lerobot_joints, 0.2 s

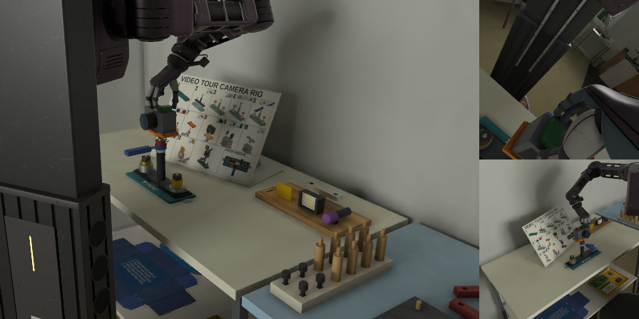R joints 92 30 -113 103 126 -65 -95, 359 -34 253, 1 1 -100, -88 48 0, 47, tips 13 9 105, 19 69 106, 4 68 105, -9 34 51, -18 33 47. Torso joints 762. Base. Camera -940 -761 636, 88 33 -34, 37 -93 3
{"j1.pos": 91.6, "j2.pos": 29.8, "j3.pos": -112.9, "j4.pos": 102.7, "j5.pos": 126.4, "j6.pos": -65.1, "j7.pos": -94.5, "grip.pos": 58, "thumb_x.pos": 12.9, "thumb_y.pos": 9.0, "thumb_z.pos": 104.6, "index_x.pos": 19.4, "index_y.pos": 68.9, "index_z.pos": 105.8, "middle_x.pos": 4.4, "middle_y.pos": 68.2, "middle_z.pos": 105.2, "ring_x.pos": -8.5, "ring_y.pos": 34.1, "ring_z.pos": 51.5, "little_x.pos": -18.3, "little_y.pos": 33.0, "little_z.pos": 47.0, "t1.pos": 762.3, "forward.pos": 0.0, "left.pos": 0.0, "turn_left.pos": 0.0}

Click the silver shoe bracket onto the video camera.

{"j1.pos": 92.1, "j2.pos": 30.0, "j3.pos": -112.6, "j4.pos": 103.1, "j5.pos": 126.7, "j6.pos": -65.4, "j7.pos": -94.2, "grip.pos": 58, "thumb_x.pos": 12.9, "thumb_y.pos": 9.3, "thumb_z.pos": 104.7, "index_x.pos": 18.9, "index_y.pos": 69.4, "index_z.pos": 105.6, "middle_x.pos": 4.2, "middle_y.pos": 68.3, "middle_z.pos": 105.0, "ring_x.pos": -8.6, "ring_y.pos": 34.2, "ring_z.pos": 53.3, "little_x.pos": -18.4, "little_y.pos": 33.4, "little_z.pos": 47.1, "t1.pos": 762.3, "forward.pos": 0.0, "left.pos": -0.1, "turn_left.pos": 0.0}
